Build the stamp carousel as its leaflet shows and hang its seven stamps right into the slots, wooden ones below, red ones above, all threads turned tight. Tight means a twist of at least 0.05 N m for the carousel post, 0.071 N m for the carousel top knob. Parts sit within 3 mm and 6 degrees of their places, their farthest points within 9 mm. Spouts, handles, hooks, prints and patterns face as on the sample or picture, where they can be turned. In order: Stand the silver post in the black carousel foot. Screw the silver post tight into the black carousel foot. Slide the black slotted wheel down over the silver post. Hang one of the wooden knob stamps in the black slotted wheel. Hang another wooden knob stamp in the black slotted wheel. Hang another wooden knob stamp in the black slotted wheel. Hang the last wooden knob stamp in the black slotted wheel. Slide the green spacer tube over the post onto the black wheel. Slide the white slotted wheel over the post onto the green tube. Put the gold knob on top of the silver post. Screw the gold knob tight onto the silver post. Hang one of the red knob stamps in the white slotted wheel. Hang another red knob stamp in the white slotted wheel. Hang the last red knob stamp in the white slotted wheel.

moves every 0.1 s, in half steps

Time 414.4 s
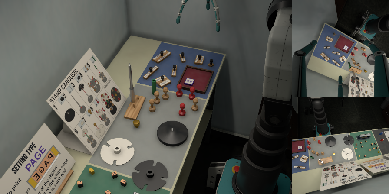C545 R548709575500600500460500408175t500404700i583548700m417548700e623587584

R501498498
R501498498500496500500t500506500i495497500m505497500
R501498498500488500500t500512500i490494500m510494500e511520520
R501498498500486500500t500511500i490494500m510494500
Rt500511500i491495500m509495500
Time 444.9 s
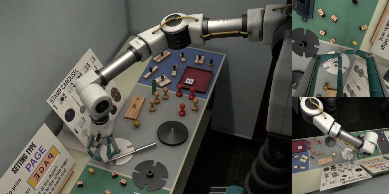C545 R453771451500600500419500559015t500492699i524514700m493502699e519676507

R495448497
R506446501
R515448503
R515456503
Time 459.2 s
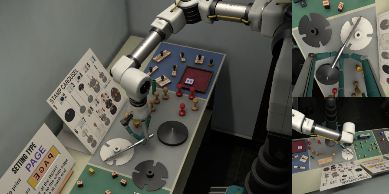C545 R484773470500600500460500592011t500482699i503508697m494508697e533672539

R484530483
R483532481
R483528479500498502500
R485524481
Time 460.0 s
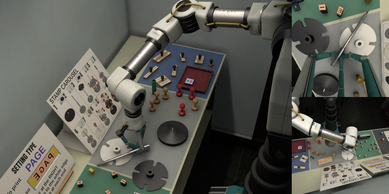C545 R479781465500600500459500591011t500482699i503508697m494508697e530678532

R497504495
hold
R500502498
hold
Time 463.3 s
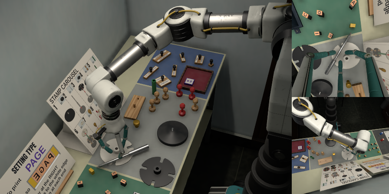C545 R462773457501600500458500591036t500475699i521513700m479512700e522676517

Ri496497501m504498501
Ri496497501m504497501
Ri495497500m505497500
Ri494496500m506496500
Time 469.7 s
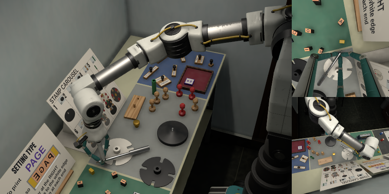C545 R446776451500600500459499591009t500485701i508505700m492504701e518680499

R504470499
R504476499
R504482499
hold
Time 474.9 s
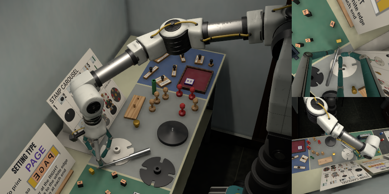C545 R447773451500600500495500600019t500469700i507504699m493504699e518678501

R504504493500636500500
R504504491500642500500
R504506491500644500500
R504506491500646500500
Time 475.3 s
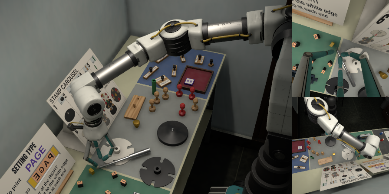C545 R447774450500600500564500577019t500469700i507504699m493504699e518679500

R504506491500646500500
R504506493500646500500
R504506493500644500500
R504506491500644500500
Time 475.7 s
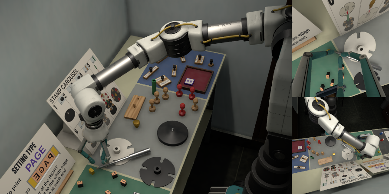C545 R448775449500600500600500510019t500469700i507504699m493504699e518679500

R504504491500644500500
R504504491500644500500
R504504493500634500500
R504504493500620500500
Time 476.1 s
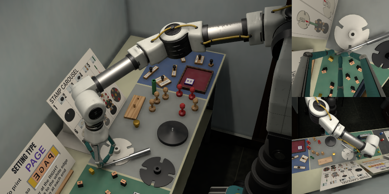C545 R448776448500600500578500438019t500469700i507504699m493504699e518680499

R504504493500594500500
R503502495500568500500
R503500495500540500500
R501498498
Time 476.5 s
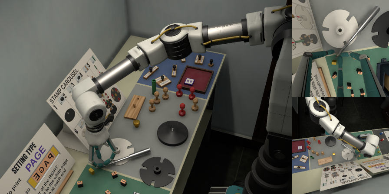C545 R449777447500600500547500412019t500469700i507504699m493504699e518681499

hold
hold
hold
hold
R505500497500504500500
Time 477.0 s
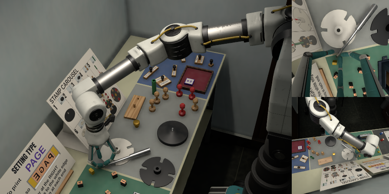C545 R449777447500600500542500409019t500469700i507504699m493504699e518681499

R507504494500508500500
R512510491500514500500
R514516491500516500500
R512520491
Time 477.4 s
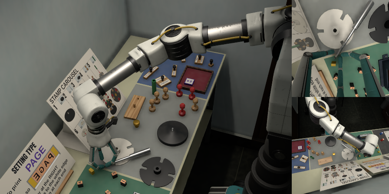C545 R450778446500600500537500407019t500469700i507504699m493504699e519682499

R509522494500508498500
R503520497
R502516500
R500510502
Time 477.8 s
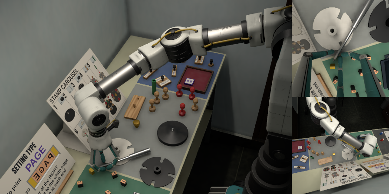C545 R451782446501600500533499406019t500469700i507504699m493504699e519684498

hold
Rt500499500
R500502500t500498500
Rt500496501
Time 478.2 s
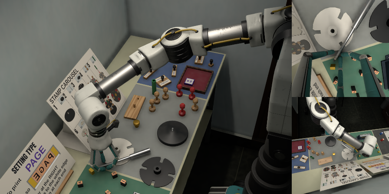C545 R451782446501600500533500406018t500470699i507504699m493504699e519684498

hold
hold
Rt500496501
hold
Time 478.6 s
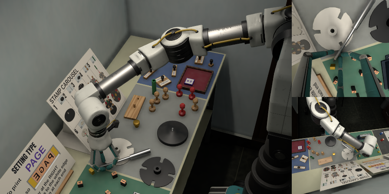C545 R451782446501600500533500406019t500469699i507504699m493504699e519684498

R500500500
hold
R502498500
R502496500
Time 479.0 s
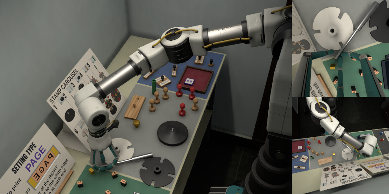C545 R451782446501600500533500406020t500468700i507504700m493504699e519684498

hold
Rt500499501
Rt500501500
Rt500503499
Rt500504499
Rt500502499
Rt500502501
Rt500502501
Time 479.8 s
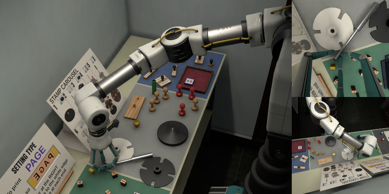C545 R451782446501600500533499406018t500471700i507504700m493504699e519684498

Rt500502501
Rt500502501
Rt500502501
Rt500502501
Rt500502501
Rt500502501
Rt500503501
Rt500504500
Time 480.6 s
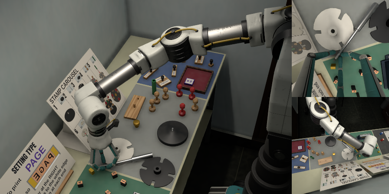C545 R450781446501600500533500406015t500474702i507504700m493504699e519683498

hold
hold
hold
Rt500498499
hold
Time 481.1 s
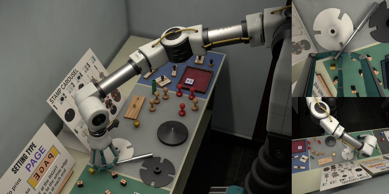C545 R451782446501600500533499406013t500478702i507504700m493504699e519684498

Rt500498499
Rt500498499
Rt500498499
Rt500498499
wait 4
R500498498
R497496497500502502500
R495496495500504502500
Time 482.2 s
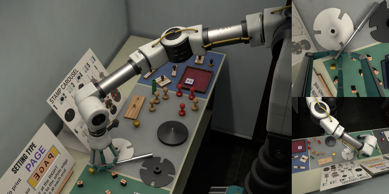C545 R450782446501600500533499406016t500473700i507504700m493504699e519684498

R494496493500506500500
R492498494500506500500
R495502495500506500500
R495504497
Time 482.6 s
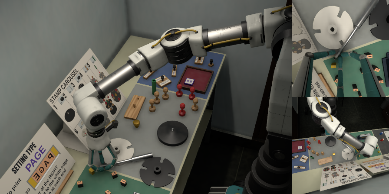C545 R449782445500600499530499405016t500473700i507504699m493504699e519684496

R498504499
hold
hold
R501500498
hold
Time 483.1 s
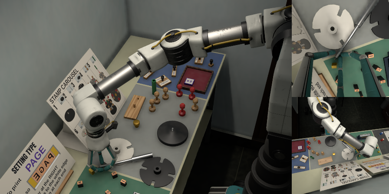C545 R449782445500600499529499404016t500473700i507504700m493504699e519684495

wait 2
Rt500502501
hold
Rt500502501
Rt500502501
Rt500503501
hold
Rt500503500
Rt500504500
hold
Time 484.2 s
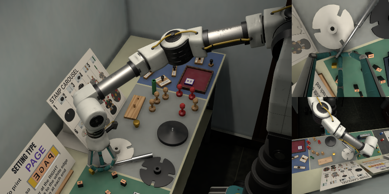C545 R449782445500600500529500404012t500480702i507504700m493504699e519684495

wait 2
R501498498
hold
R501494498
R501492498t500501500
R502486500t500501500
